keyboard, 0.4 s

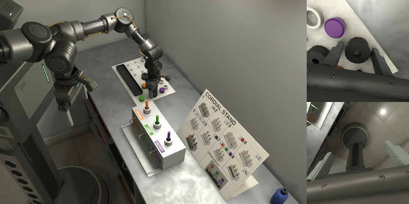R -247 661 608, 0 100 0, -21 0 -98, 110. L 1 1147 1181, 0 100 0, -42 0 -91, 60. Base. Camera 1171, 0 72 69, 100 0 0

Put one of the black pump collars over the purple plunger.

L> x25
